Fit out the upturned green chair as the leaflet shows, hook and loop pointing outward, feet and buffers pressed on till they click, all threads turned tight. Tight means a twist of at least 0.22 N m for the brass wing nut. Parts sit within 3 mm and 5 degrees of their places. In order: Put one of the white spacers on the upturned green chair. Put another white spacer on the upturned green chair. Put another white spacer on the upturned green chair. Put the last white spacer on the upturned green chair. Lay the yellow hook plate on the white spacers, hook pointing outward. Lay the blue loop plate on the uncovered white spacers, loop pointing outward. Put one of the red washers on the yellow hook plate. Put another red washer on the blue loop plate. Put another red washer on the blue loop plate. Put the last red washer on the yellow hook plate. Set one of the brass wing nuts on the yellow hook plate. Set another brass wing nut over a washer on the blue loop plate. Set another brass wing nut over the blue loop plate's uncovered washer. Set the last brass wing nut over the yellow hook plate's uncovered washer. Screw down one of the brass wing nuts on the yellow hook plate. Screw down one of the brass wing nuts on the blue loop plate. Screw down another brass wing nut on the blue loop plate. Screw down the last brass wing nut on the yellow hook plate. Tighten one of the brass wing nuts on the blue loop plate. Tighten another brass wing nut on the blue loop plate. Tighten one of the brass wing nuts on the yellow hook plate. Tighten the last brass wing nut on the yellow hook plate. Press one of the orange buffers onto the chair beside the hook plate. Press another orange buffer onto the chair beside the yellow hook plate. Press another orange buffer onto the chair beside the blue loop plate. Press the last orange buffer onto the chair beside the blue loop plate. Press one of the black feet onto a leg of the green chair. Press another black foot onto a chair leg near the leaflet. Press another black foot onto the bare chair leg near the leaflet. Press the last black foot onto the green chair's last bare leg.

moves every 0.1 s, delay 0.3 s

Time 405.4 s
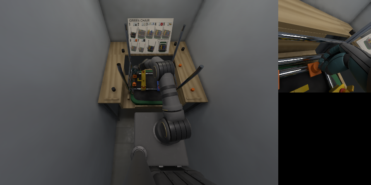C562 R486682398485598489438499578007t513532603i520550605m505551604e524590325 E500562

R568479508503510495500
R570482508503510495500
R572485508503510494500
R572485508503511493500
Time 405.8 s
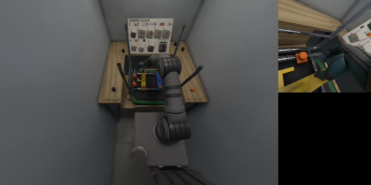C562 R502673401488599493445499583038t512514604i520565606m505565606e528581322 E500562

R572485507502511493500
R571483507503511492500
R570483507503511492500
R570482508503511491500
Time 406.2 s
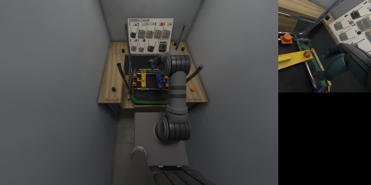C562 R524668403494600498454499589039t512514604i520565606m505565606e535577319 E500562

R571483509502512491500
R570484511502512490500
R570486513502512490500e506511506
R570488515502512490500
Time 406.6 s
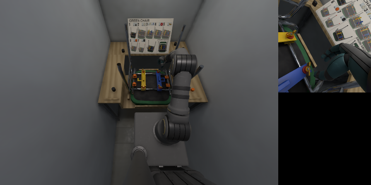C562 R547662406503600501465500594039t512514604i520565606m505565606e539575318 E500562

R570492517501513490500
R569496518501513490500
R565502519501513490500
R559508518501512491500
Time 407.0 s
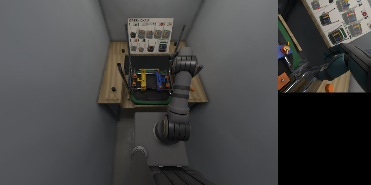C562 R569658410513599502478501598039t512514604i520565606m505565606e542577319 E500562

R545514514501510492500
R529518509500507494500
R515515505500504496500
hold
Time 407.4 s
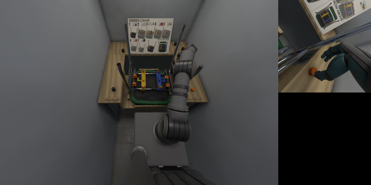C562 R597653416523597500492502600039t512514604i520565606m505565606e553583325 E500562

hold
hold
hold
hold
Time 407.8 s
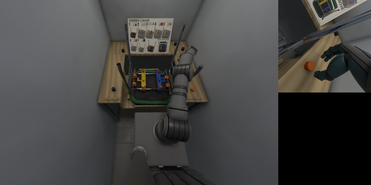C562 R602657418527596498497503600039t512514604i520565606m505565606e556591327 E500562

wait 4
R500510501501501501500
R500519501502501501500
R500525501
R500525500
R500520500501500500500
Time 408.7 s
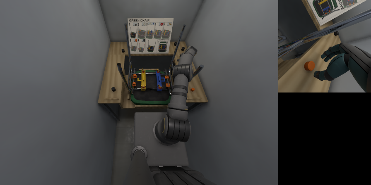C562 R602658418527596499497502600039t512514604i520565606m505565606e556591327 E500562

R499516500t500503500i500497500m500497500
R500511500t500505500i500494500m500494500
R499507500t500505500
Rt500505500i500494500m500494500
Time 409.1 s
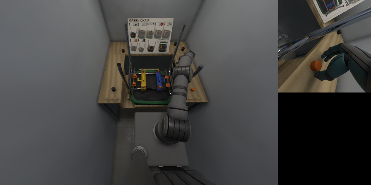C562 R602666418526597500498501600039t512514604i520565606m505565606e557594327 E500562

Rt500504500i500494500m500494500
Rt500504500i500494500m500494500
Rt500504500i500494500m500494500
Rt500499500i500494500m500500499
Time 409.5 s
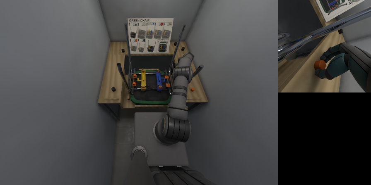C562 R602668418526597500498500600028t513519604i520559606m505559606e558596327 E500562

Rt500503500i500498500m500498499
Rt501509498i499497499m500496498
Rt502515497i499496498m500493498
Rt501512497i499496498m500495498
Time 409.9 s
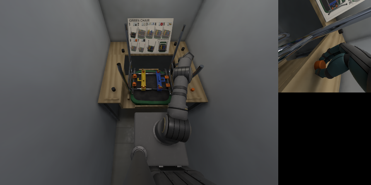C562 R602668418526597500498500600022t512519605i520553606m505555606e558596327 E500562

Ri499495498m500494498
R500498501
R498490500m500493498
R494479499499502500500
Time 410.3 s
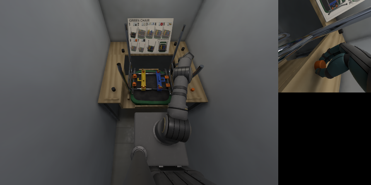C562 R602669418526597500498500600020t513521605i520553605m505555605e558596327 E500562

R482469492498505499500
R469464486497509499500
R455470479496513498500
R444480475495516499500t501512497e432467490
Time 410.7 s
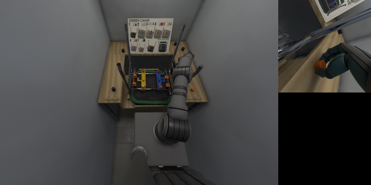C562 R602666418526597500498500600020t513521604i520553605m505554606e557594327 E500562

R438494473496517500500t501514496i499494498m500492497e427481489
R437506474497519500500t501515496i499493498e428494488
R444522473499520500500e433507488
R455534473501521500500
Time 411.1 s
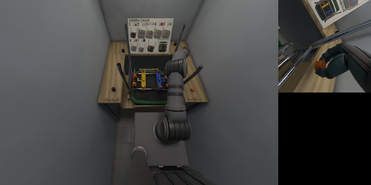C562 R590657412527596494510504599020t513521604i520553605m505554606e542582325 E500562

R476545473502520499500
R494548477503518499500
R504545483502513499500
R506536490501508499500
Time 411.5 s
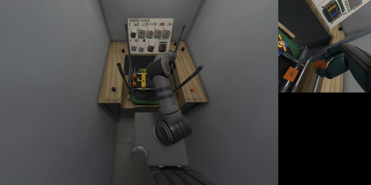C562 R565667402524596487530506595019t513521604i520553605m506554606e515586321 E500562

R504524495
hold
hold
hold
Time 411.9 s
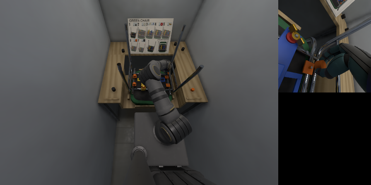C562 R564681396523596485545503589019t513521604i520553605m506554606e508595321 E500562

hold
hold
R500502501
R501503501
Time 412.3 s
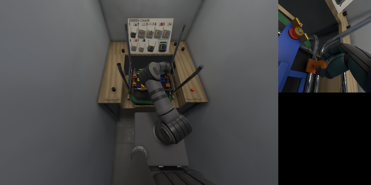C562 R565684396523596485546503589019t513521604i520553605m506554606e508597322 E500562

R501504501
R501504501
R500504500
R500505500
R500506500
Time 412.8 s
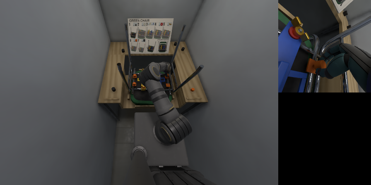C562 R565685396523596485546503589019t513521604i520553605m506554606e508597322 E500562

R500506500m499491496
R500505500
R500503500499500500500
hold
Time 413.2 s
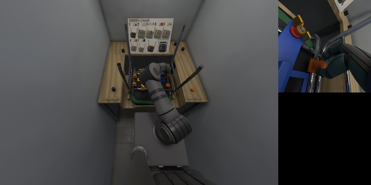C562 R565686396523596485546503589019t513521604i520553605m506554606e508598323 E500562

hold
hold
R500503500500500501500
R500505500500500502500t501511498i499495499m500494498
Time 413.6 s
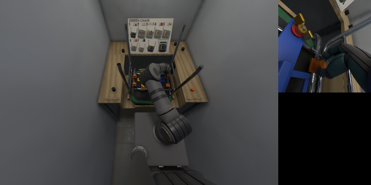C562 R565687396523596484546503589019t513521604i520553605m505554605e508599323 E500562

R500505500t500504499i500498499m500498499
Rt500499500i500501500m500501500
Rt500499500i500501500m500501500
Rt500498500i500502500m500502500
Rt500498500i500502500m500502500
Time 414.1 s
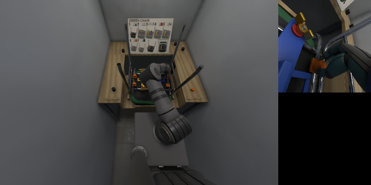C562 R565688396522596484546504589020t513521605i520553605m505554605e509599323 E500562

Rt500496500i500504500m500504500
Rt500497500
Rt500499500i500504500m500503500
Rt500501500
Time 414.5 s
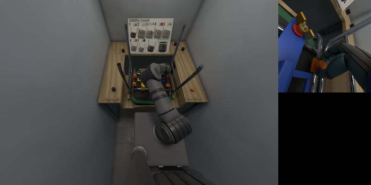C562 R565689395521596484546504589025t512519604i520555605m505557606e510599323 E500562

R500499501
R501494500
R501489500
R502486499
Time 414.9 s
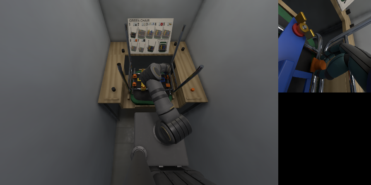C562 R565689395521596484546504589031t512517604i520560605m505560606e510599323 E500562

R502487500t500503500i500497500m501497500
R502491500500500501500t500506500i500495500m501494500
R501495500500501502500i500495500
R501499500502501504500t500505500i500495500m500494500
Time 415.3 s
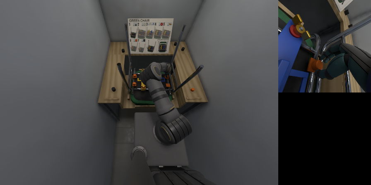C562 R565685395521596484546504589030t513518605i520560605m505561606e509597323 E500562

R501500500503501506500t500504500i500495500m500494500
R501500500504500508500t500504500i500495500m500494500
R501500500505500508500t500504500i500494500m500494500
R501500501505500509500t500505500
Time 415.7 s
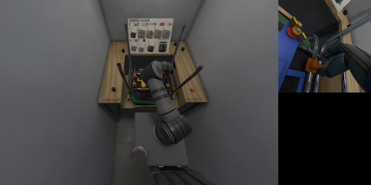C562 R565684395519597485547505588018t513524605i520554605m506554606e510595323 E500562

R501501501505500508500t500505500
R501502501504500506500t500502499i499498499m500498499
R500504500t500506498i499496499m499497498
R500506500t500501500i500499500m500500499
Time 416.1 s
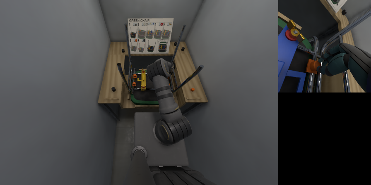C562 R565684395510599490547504588007t513528605i520548606m506547606e517589323 E500562

R500508500i500501500m500501500
R499509499
R499512498i500503501
R499515498
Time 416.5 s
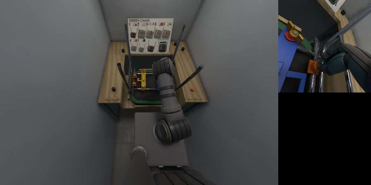C562 R566685396506600493546503589000t513532604i520545605m505546604e523586323 E500562

R499518497i501503501
R499518497i501503501
R499518497498500500500t501498501
Rt501497502i501503502
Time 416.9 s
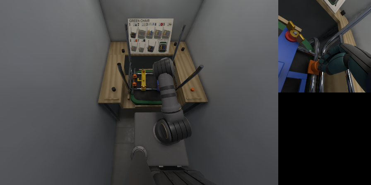C562 R566685396506600494546502589001t512533604i519546605m506547605e524586324 E500562

Ri501504502
hold
Rt501496501
R499517498i502505501
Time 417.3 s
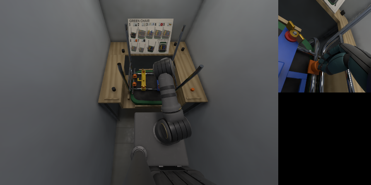C562 R566685397506600494547502588000t512533604i519546605m506547605e524587325 E500562

R500510500t501495501
R500500502t501493501i502508501m500503500
R498489502498501500500t501486501i502515501m500508500
R495477500499503500500t501478501i503522501m500513501
R489465494499508499500t501477499i500521499m500516500
R483459487498513499500t500489499i498509499e450494480
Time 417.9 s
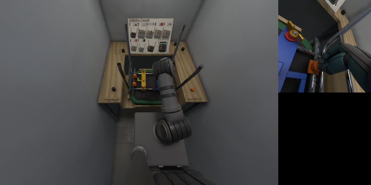C562 R566685396506600493547504588003t513532604i520547605m506548605e523587324 E500562

R480461482497518498500t499498500i498500500
R481464478497522498500t499503500m500502500
R488468478496524497500
R498471479495525496500
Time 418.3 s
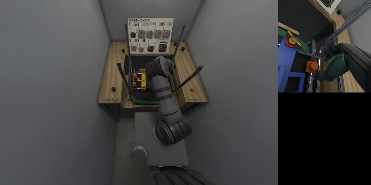C562 R562675393505599491554505584043t514510604i521568605m506564605e515584320 E500562

R512473481495526495500
R525474482494526494500
R538475481494525494500
R548476479494525494500
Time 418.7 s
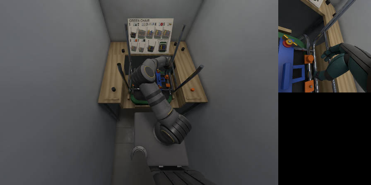C562 R559665386505599485574506567039t513513604i520565606m506565605e499587314 E500562

R557480475495525494500
R561484471496525494500e520512517
R562489465497524495500e521511516
R561494459498524496500
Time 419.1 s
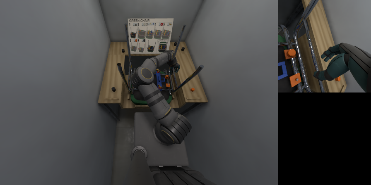C562 R571657380506597478590505544039t513513604i520565606m506565605e499591315 E500562

R558499454498524497500
R555505451499524497500
R550512451499524498500
R544518454499522499500
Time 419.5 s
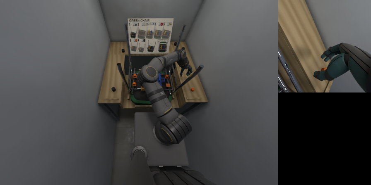C562 R590654368504596474598501519039t513513604i520565606m506565605e505594320 E500562

R532522465500518500500
R521523476499513500500
R511517487500508499500
hold
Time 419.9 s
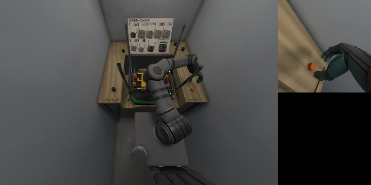C562 R605657353499596472600499493039t513513604i520565606m506565605e513597324 E500562

R501504499
hold
hold
hold
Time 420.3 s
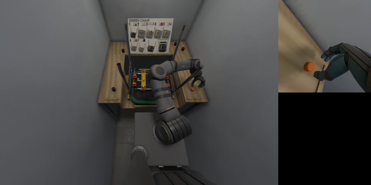C562 R609662348497596472599499484039t513513604i520565606m506565605e517600326 E500562

R500509500500500501500
R500519499501500501500e501509502
R500525498e500512502
R500525499
R499521499
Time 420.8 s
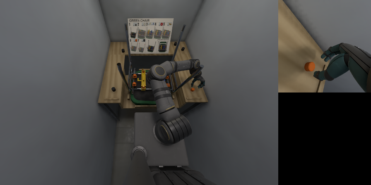C562 R609664348496596473599499484039t513513604i520565606m506565605e517600326 E500562

R500516500t500503500i500496500m500498500
R500511500t500505500i500494500m500495500
hold
R500504501t500504500i500494500m500495500
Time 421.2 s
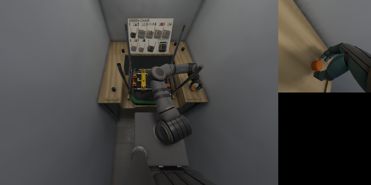C562 R609671348496596473599500484039t513513604i520565606m506565605e517604327 E500562

Rt500504500i500494500m500495500
Rt500504500i500494500m500495500
Rt500504500i500494500m500495500
Rt500502500m500495500
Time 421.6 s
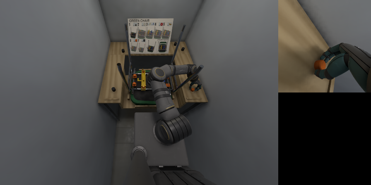C562 R609674348496596473599500484028t513518604i520558606m506559605e518605327 E500562

Rt500501500i500498499m500499500
Rt500506499i499496499m500499499
Rt501512497i499494498m500497498
Rt501516496i499493498m499495498
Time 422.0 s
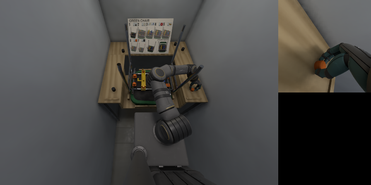C562 R609674348496596473599500484022t513519605i521553606m506555605e518606327 E500562

hold
R499498501i498491497m499494498
R497489503500498500500
R492479507500495500500
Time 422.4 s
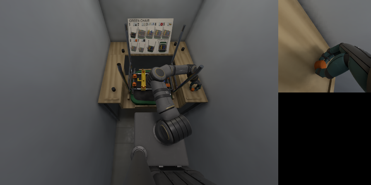C562 R609674348496596473599500484020t512521604i521553606m505555605e518606327 E500562

R482471514500489500500
R472468520500483501500
R464472525500478501500
R460478527500475501500
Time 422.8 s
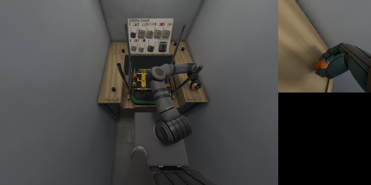C562 R614665350497596473599500487020t512521604i520553606m505554605e523599328 E500562

R457484527500474501500e469480479
R456488525500474501500e471482478
R455492523501474501500
R455495521501473501500
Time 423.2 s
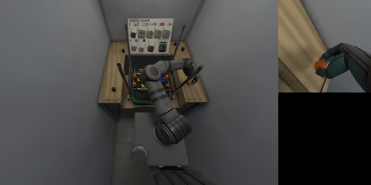C562 R597662357502596474599501510019t512521604i520553606m505554605e508596322 E500562

R455498518502473501500
R456500515502473501500
R458504511502474501500
R461506509502474500500
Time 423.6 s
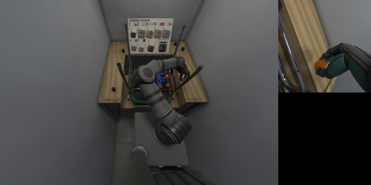C562 R583659364509597476592501538019t512521604i520553606m505554605e500590315 E500562

R466510506502474500500
R471513505502474500500
R478516503501474500500
R483518503500474499500
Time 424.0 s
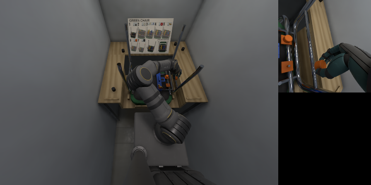C562 R570660368515597482577500563019t512521604i520553606m505554605e495582307 E500562

R489520503499473499500
R494521503499473499500
R498522503498474499500
R501523504498475499500
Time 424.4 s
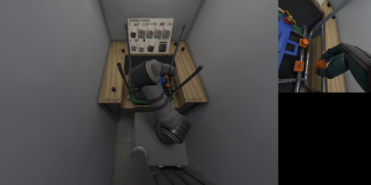C562 R564665369520597487557499583019t512521604i520553606m505554605e500573304 E500562

R502525505498476499500
R503527505498477500500
R502527504499481500500
R501526502499485501500
